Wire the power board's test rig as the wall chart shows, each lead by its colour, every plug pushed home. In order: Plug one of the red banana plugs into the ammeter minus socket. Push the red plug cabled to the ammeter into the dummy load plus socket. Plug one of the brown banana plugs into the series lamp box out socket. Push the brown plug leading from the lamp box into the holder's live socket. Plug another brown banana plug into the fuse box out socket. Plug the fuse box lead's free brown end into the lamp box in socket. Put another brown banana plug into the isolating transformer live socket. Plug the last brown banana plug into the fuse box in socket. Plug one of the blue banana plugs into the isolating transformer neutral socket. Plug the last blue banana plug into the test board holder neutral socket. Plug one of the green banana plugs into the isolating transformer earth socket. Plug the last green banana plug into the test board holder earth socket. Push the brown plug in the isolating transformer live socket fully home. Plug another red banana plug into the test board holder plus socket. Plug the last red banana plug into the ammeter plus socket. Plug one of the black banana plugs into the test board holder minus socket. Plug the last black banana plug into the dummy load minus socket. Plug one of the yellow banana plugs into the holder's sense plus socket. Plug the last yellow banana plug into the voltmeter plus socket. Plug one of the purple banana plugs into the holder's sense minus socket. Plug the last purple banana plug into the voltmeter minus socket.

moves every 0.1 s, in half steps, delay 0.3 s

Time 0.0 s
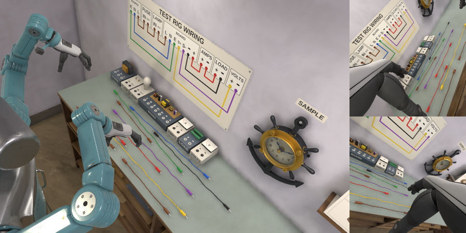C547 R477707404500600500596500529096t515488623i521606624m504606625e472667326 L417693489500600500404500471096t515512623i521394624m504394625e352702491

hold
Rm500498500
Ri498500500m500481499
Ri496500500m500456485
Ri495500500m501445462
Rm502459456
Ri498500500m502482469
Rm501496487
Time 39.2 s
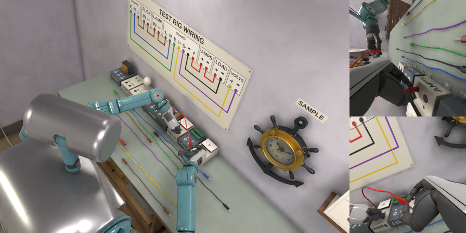C547 R549745438467542585593500536001t518534606i519556608m506544565e537742317 L538764475551583523458500591008t512469624i515437626m507455563e446719453

R497494505504496501500 L486442466482500491500m500499504
L494436457474500489500m500500502
L498434450466498488500m500500502
L501432447465498485500
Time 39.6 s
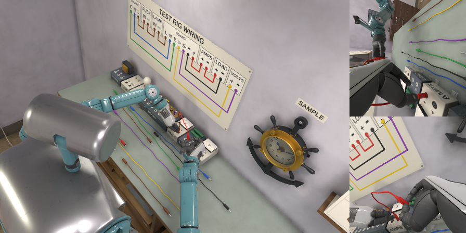C547 R546740443458532585590500544001t518534606i519556608m506544565e540739319 L534754471553583520458505591014t515473625i515433626m506456571e438720456

L501432445465500483500m500500502
L501432445465500485500
L505436448465500485500
L514456452472498487500
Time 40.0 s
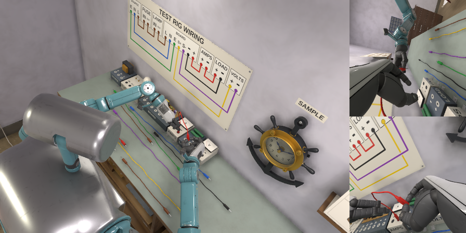C547 R546740443458532585590500544001t518534606i519556608m506544565e540739319 L534740460560580501459530586013t515473625i515433626m506456573e434722456

L523480456480500491500
L533504467489500495500
L539522477
L534528486
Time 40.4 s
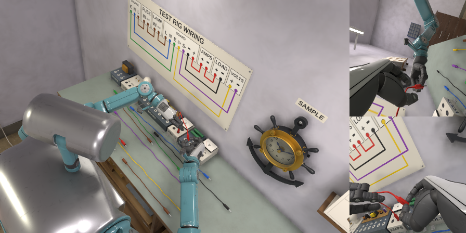C547 R546740442458532585590500544001t518534606i519556608m506544565e540739319 L536728448568572485462552576013t515473625i515434626m506456574e433726454

L525524492
L516516496
L511510497
hold
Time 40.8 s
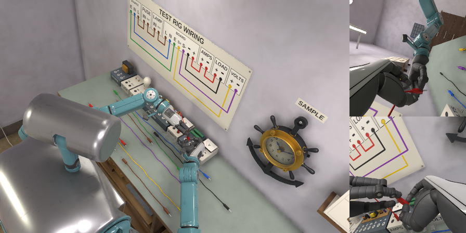C547 R546740442458532585590500544001t518534606i519556608m506544565e540739319 L543732443569571482463555575013t515473625i515434626m506456574e439728450

L502502500
hold
L500500500498500500500
L500500500
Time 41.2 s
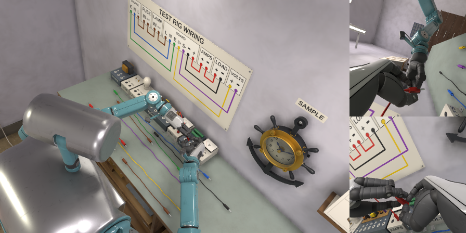C547 R546740442458532585590500544001t518534606i519556608m506544565e540739319 L545734443569571482463555575013t515473625i515434626m506456574e441729449

L498502500500500500500
hold
Ri500496498 L500500500
Lt500496500i500504500
L500500498506500501500t500494500i500506500
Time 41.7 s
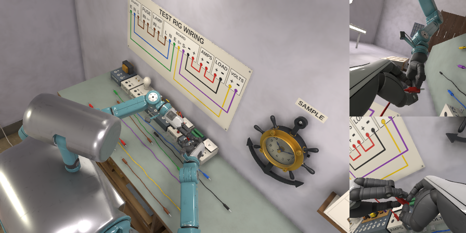C547 R546740442458532585590500544001t518534606i519556608m506544565e540739319 L545734443569570482463555575013t515473625i515434626m506456574e441729448

L501500496512498501500t500494500i500507500
L500498498510498500500t500494500i501507500
Lt500494500i501507500
Lt500500499i501507499
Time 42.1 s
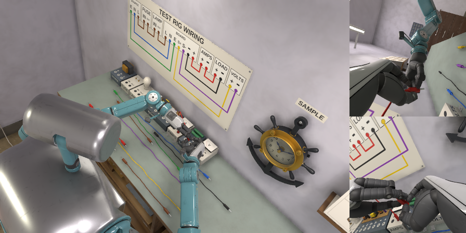C547 R546740442458532585590500544001t518534606i519556608m506544565e540739319 L545734443568571484462553576007t515469625i515438626m506456574e441729449

Lt500497499i500504499
Lt501491497i501507497m500501499
Lt501485496i502510496m500500497
Lt501483495i502513495
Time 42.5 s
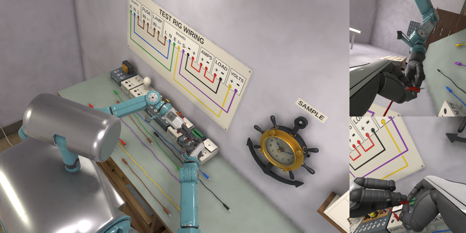C547 R546740442458532585590500544001t518534606i519556608m506544565e540739319 L545734443568572487462551577002t515467625i516444626m506456574e440728449

Lm500500497
Lt501485495m500500497
Lm500500497
Rt500503499i501497499 Lm500500497
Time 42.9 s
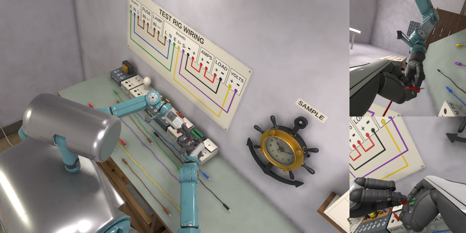C547 R546740442458532585590500544001t518534607i519556608m506544565e540739319 L545734443569572487462551577000t515465625i516444626m506456571e440728449

Rt500501500i500499500
Rt500499500i500501500 Lm500500497
Rt500498500
Rt500498500i500502500
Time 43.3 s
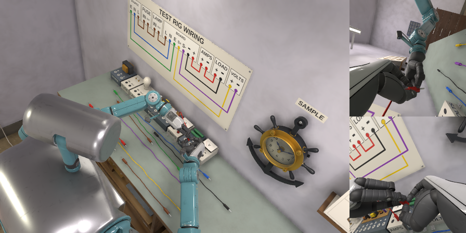C547 R546740442458532585590500544001t518534607i519556608m506544565e540739319 L545734443569572487462551577000t515465625i516444626m506456568e440728449

Rt500497500i499503500 Lm500500497
Rt500494500i499508500m500500501
Rt500494501i499509500m500499505
Rt499497500m500500506
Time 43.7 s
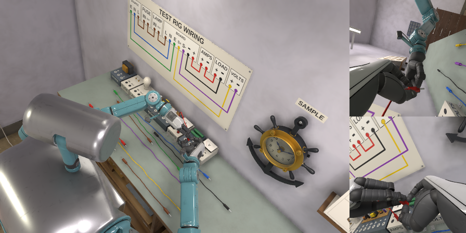C547 R546740442458532585590500544004t518532607i519558608m506544565e540739319 L545734443569572487462551577000t515465624i516444626m507456565e440728449

Rm500500506
Rm500500505
hold
hold
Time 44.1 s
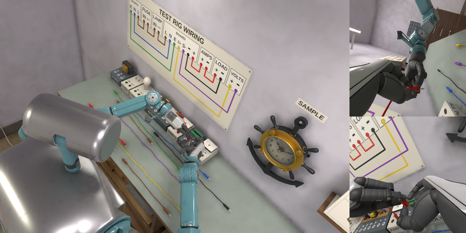C547 R546740442458532585590500544013t517527607i517567608m506544570e540739319 L545734443569572487462551577000t515465624i516444626m507456563e440728449

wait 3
R503498497
R508496485 L498502501502500500500
R514494475498502500500 L497506503503498503500
R524502461494506499500 L496512507509494506500e491492512
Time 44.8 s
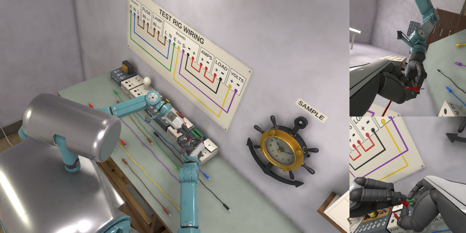C547 R546740442458532585590500544013t517527607i517567608m506544574e540739319 L545734443569572487462551577000t515465624i516444626m507456563e440728449

R533512450491510496500 L495520513516492510500
R542528445483514494500 L493528521521488513500
R547540444479518493500 L492534525525486516500
R542538453481516493500 L489536526526484519500
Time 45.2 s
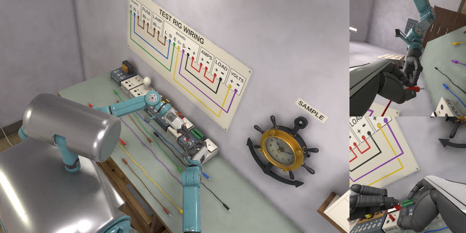C547 R550740436461535585591500542013t517527607i517567608m506544574e541739315 L544736444567574492458546579000t515465624i516444626m507456563e439728450

R531530464485514494500e506498477 L489536526528484519500
R519520480489508495500e505498487 L491536529528484519500
R509510490495504497500e501500496 L493536527527484517500t503486496m500499499
L500534527521486513500
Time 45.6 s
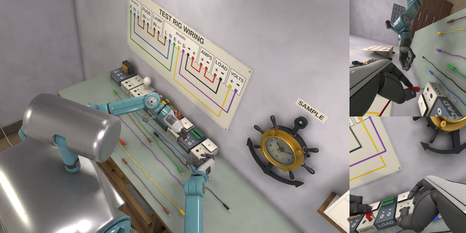C547 R560748425473547584595500531013t517527607i517567608m506544574e542739306 L542743450556581513445525580000t515465624i516444626m507456563e436726453

R500500500 L507530529516490510500
L520526530511496507500
L528524529505498503500
L531518526
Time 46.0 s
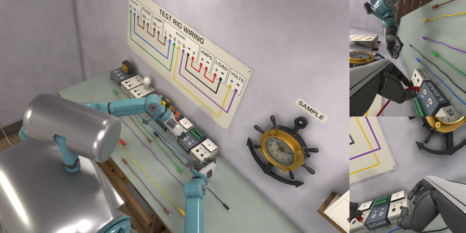C547 R561750423476551583596500528013t517527607i517567608m506544574e542739305 L541751457545583533436504576000t515465625i516444626m507455562e436724454

L527516523
L520512517
L514506512
hold
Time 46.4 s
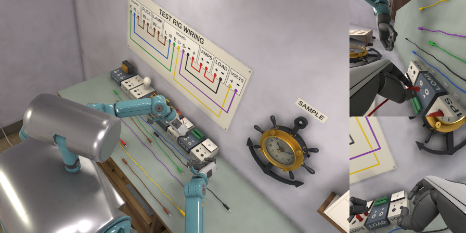C547 R562750423476551583596500528013t517527607i517567608m506544574e542739305 L546756463542583537434500575000t515465625i516444626m507455562e442722453

L501500502
hold
hold
L499506498499500494500
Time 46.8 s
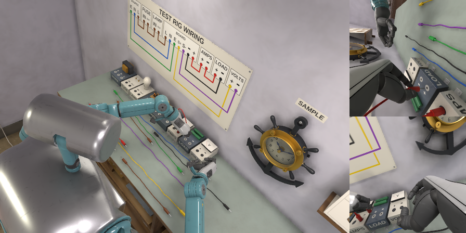C547 R561750423476551583596500528013t517527607i517567608m506544574e542739305 L549757465542583537434500575000t515465625i516444626m507455562e446721452

L496510499500500490500
L496514501500500490500
L498512500500500492500
L499514498
L500510500500500498500
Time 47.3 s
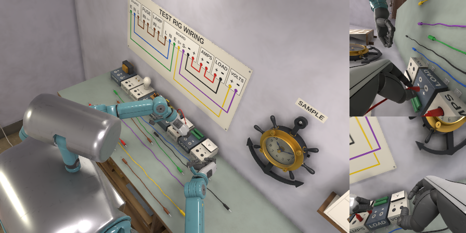C547 R561750423476551583596500528013t517527607i517567608m506544574e542739305 L548758465546581537434503575000t515465625i516444626m507455562e444723451

L500510500
L500508500
hold
L500504500500500500500
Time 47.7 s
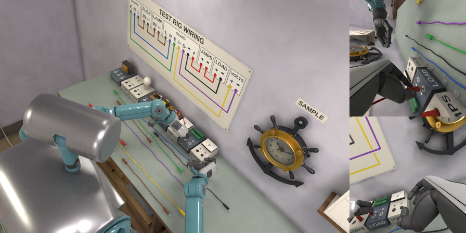C547 R561750423476551583596500528013t517527607i517567608m506544574e542739305 L548761465548579537434505575000t515465625i516444626m507455562e442725451

hold
hold
L500504502498500500500t503480492i504520491m500500501
L499504504496500499500t503477491i504523490
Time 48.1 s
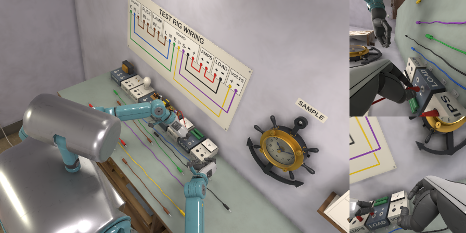C547 R561750423476551583596500528013t517527607i517567608m506544574e542739305 L548761465549579537435505575000t515465625i516444626m507455562e442725450

hold
L500504500498500501500
L500508500i503523489
L497512503
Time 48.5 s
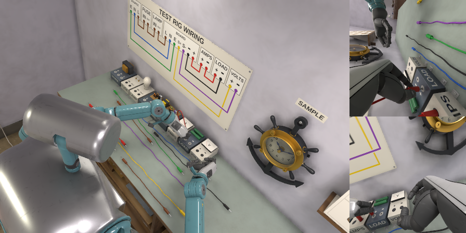C547 R561750423476551583596500528013t517527607i517567608m506544574e542739305 L548761465549579536435507575000t515464624i517444626m507455563e442726450

L495518503
L493524504
L495526505t505477491m500500499
L493528504
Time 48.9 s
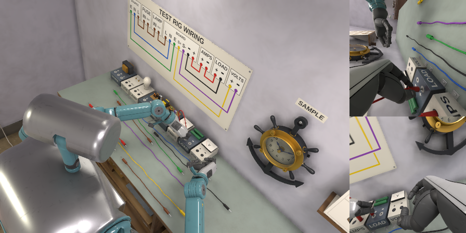C547 R561750423476551583596500528013t517527607i517567608m506544574e542739305 L548762465549580535435507575000t514464624i518444626m507455563e443726450

L493528502
L493530502
Lt508478491
L496528501
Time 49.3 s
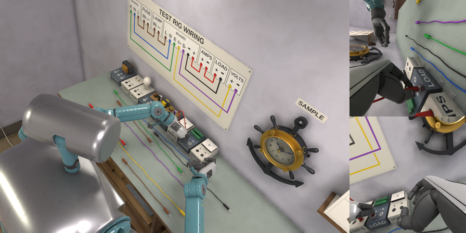C547 R561750423476551583596500528013t517527607i517567608m506544574e542739305 L548764465550579535435508575000t513463624i517444626m507455562e442727450

hold
hold
Lt510479492
hold
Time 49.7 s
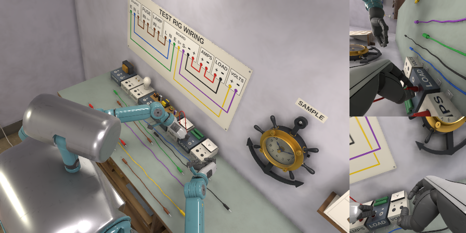C547 R561750423476551583596500528013t517527607i517567608m506544574e542739305 L548765465550579535435508575000t512463624i517444626m507455562e442727449

hold
L496514501
L498506500t511478491i503523490
L500500500
L500494498
hold
L500496498
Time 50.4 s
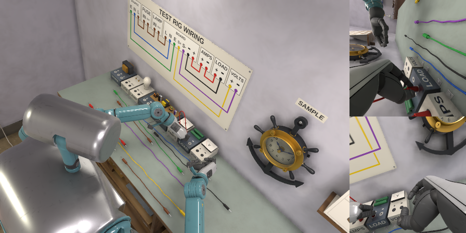C547 R561750423476551583596500528013t517527607i517567608m506544574e542739305 L548765465550579535435507575000t513463624i517444626m507455562e442727449

hold
hold
R496502493496498499500t500502499i500498499 Lt504489497i502512496
R489502485493496496500t501506498i501493497m500500498 L500498498t499500500i500501500
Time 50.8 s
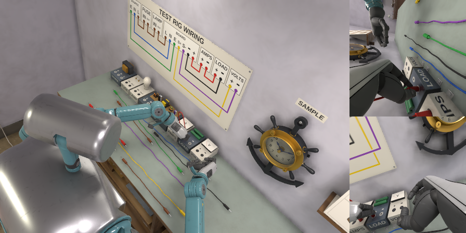C547 R562750423476551583596500528013t517527607i517567608m506544574e542739305 L548764465549580535434507575000t515463624i516443626m507455562e443726450

R480502472488494491500t500503499i500497499m499500500 L500500498t500501500i500499500
R477504461482492489500t501507498i501494498m500500498 Lt500501500i500499500
R472504456479492487500t500498501i500502501m500500502 Lt501501499i500498499
R470504456477490486500 Lt501502499i500497499
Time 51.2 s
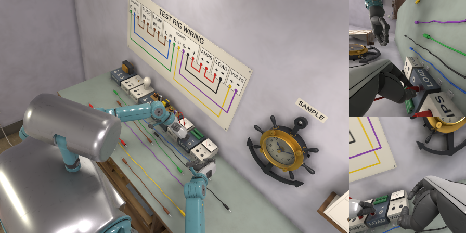C547 R560750422475553581596499529010t517529606i518565607m506544573e543738304 L548764465549580535435507575001t515464625i516443626m507455562e443726450

R468506455477490486500m500500502 L497496497t501508499i499491499m500501504
R470504456477490486500e518476478 L493490496t500510500i499490500
R470506456477490486500 L488480491t500507500i499493500m500501508
R470504454477490486500 L481472487t500502500m500500505
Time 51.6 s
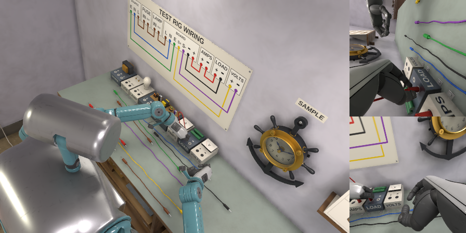C547 R555751412477566571593495535008t518531606i518563607m506543574e545735298 L548764465549580535435507575004t515467624i516441625m507455562e443726449

R468504455477490486500 L470464480m500500504
R468506455477490486500 L459460475t500500501m500500502
R469510457477490486500 L444460470501500502500m499500502
R471516460477490486500 L429464462501500506500m499500502
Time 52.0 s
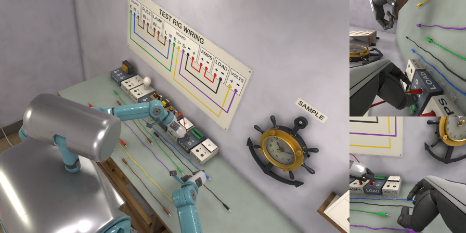C547 R548753402480580557590492543010t517529606i518564607m506543574e548731293 L546760463549580535435507575016t515475624i515431625m507456570e439726451

R472522462477490486500 L419466460501500506500m500500502
R474526463475490486500 L415466459501500506500m500500502
R474528465475490486500e503498503 L415468459501500506500i500501500m500500502
R474528465477490486500e503500505 L414474456501500506500
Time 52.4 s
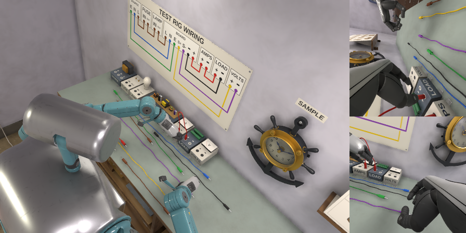C547 R542755392485590541586490551010t517529606i518564607m506543574e549730291 L534752457547580536434505575017t515475625i515431625m506456572e428727455

R474528465477490484500e499504504 L412488456499502506500
R472528464477490486500 L412500458499502504500
R473528467479490487500 L415508459
R477526470479490487500 L421514460500500502500
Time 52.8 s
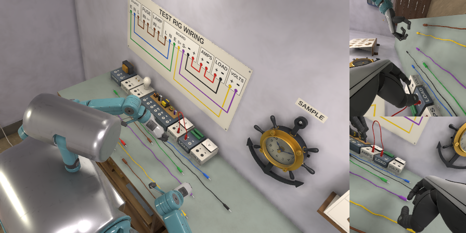C547 R536761384493597524581491559010t517529606i518564607m506543574e549730291 L516745448544582537434502575016t515475625i515431625m506457574e413725458

R481520475484492490500 L440514469
R487514485489496495500 L462510480
R496508493 L482504491
R499502498498500500500
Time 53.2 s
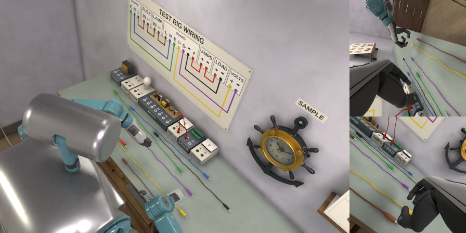C547 R531767376502600508575493566010t517529606i518564607m506543574e548731292 L498746439543583537434500575016t515475625i515431625m506457574e396723458

hold
hold
R500518500
R500536498500502500500
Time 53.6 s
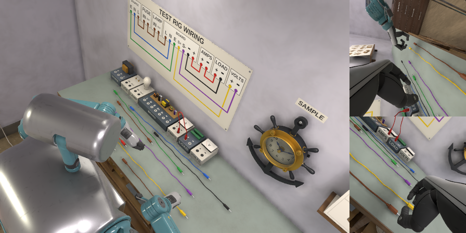C547 R530769374505600503574494567010t517529606i518564607m506543574e547732293 L492747436542583537434500575016t515475625i515431625m506457574e391721457

R501548496500504500500
R502552499502504500500
R500544498
R500528498e499502496
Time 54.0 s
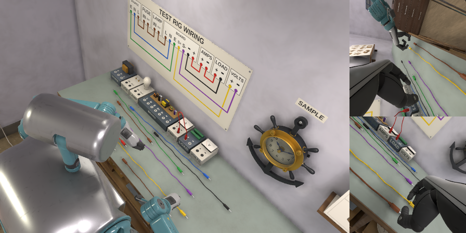C547 R530773373505600503574494567010t517529606i518564607m506543574e546733292 L492748436542583536434500575016t515475625i515431625m506457574e391721457

R500518500
R501512502
R500506500
hold
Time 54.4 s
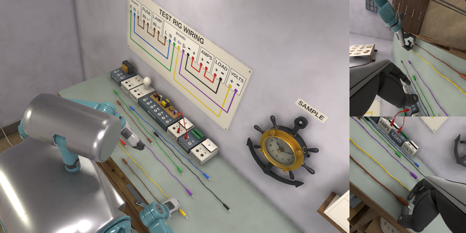C547 R530781373505600504575494566010t517529606i518564607m506543574e544735290 L492748436542583536434500575016t515475625i515431625m506457574e391721457

hold
Rt501502501i500498501
Rt500504501i500496501
Ri500495500
Ri500495500
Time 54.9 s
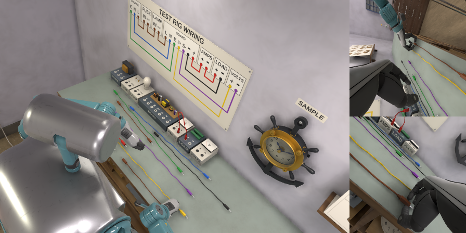C547 R530783373505600504575494566009t517530606i518564607m506543574e544735290 L492747436542583537434500575016t515475625i515431625m506457574e391721457

Rt501503501i501495500
Rt501503500i501495500
Rt500499500i500499499
Rt500500499i500498498m500500499
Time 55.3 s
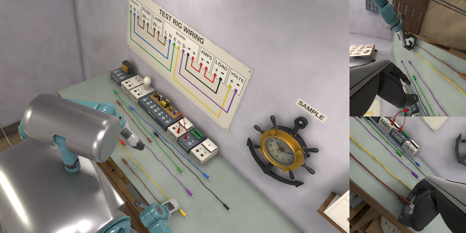C547 R530783373504600504575494566005t517532606i518560608m506543574e544735290 L492748436542583537434500575016t515475625i515431625m506457574e391721457

Rt500502499i500497498m500500497
R500504500
Rm500500497
Rt501502500i501496499m500500497
Rm500500497
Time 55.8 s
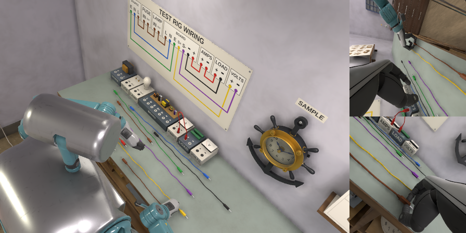C547 R530783373505600504575494566002t517533605i518557607m506543573e544735290 L492748436542583536434500575016t515475625i515431625m506457574e391721457

Rm500500497
R500502500
R500498500t500502499m500500497
R500492500
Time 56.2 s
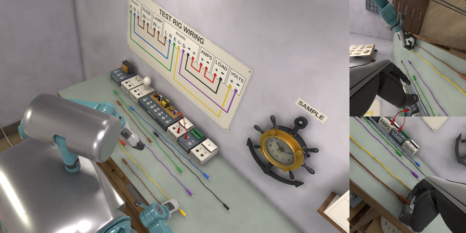C547 R530783373505600504575494566001t518534606i519557608m506544569e544735290 L492747436542583537434500575016t515475625i515431625m506457574e391721457

R500486500
R500482500t500503499i500496498m500501498
R500480502
R501474506503498505500
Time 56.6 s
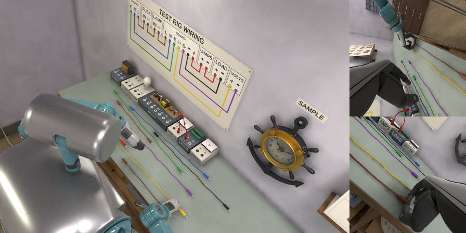C547 R530782373505600504575494566001t518534606i519557608m506544566e544735290 L492748436542583536434500575016t515475625i515431625m506457574e391721457

R501468513508496510500
R503462521513492514500
R503456530518490519500
R504452534521488524500
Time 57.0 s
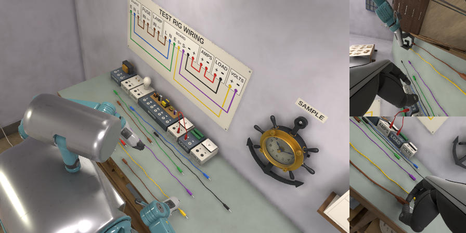C547 R530778374503600505575494566001t518534606i519556608m506545564e545734290 L492748436542583536434500575016t515475625i515431625m506457574e391721457

R504448534522488526500e523464483
R504448536522488526500e522464485
R504450536522488526500e517468488
R504452536522488526500e515474489
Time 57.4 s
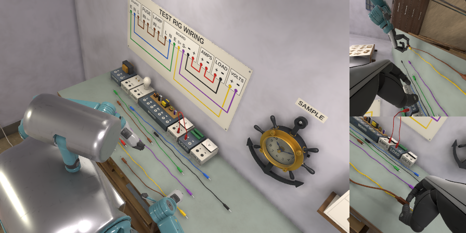C547 R530769380490598516571496570001t518534606i519556608m506545564e549729288 L492748436542583536434500575016t515475625i515431625m506457574e391721457

R504450536522488526500
R504450536522488526500
R503450540523488524500
R504450544523494524500
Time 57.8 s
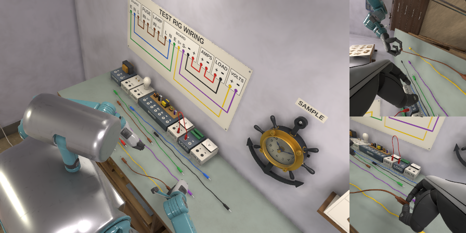C547 R530757388469590530565497576001t518534606i519556608m506545564e553723285 L492748436542583537434500575016t515475625i515431625m506457574e391721457

R502448552523500524500
R499448562523508524500
R499448570521514522500
R498448574519518521500
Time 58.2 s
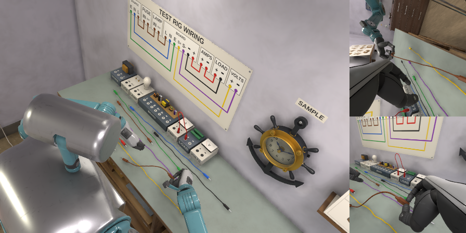C547 R530746397451577541560495580001t518534606i519556608m506545564e555720286 L492748436542583537434500575016t515475625i515431625m506457574e391721457

R499446572518520521500
R498446559515518516500
R498446543512514511500e494510550
R500450525507508506500
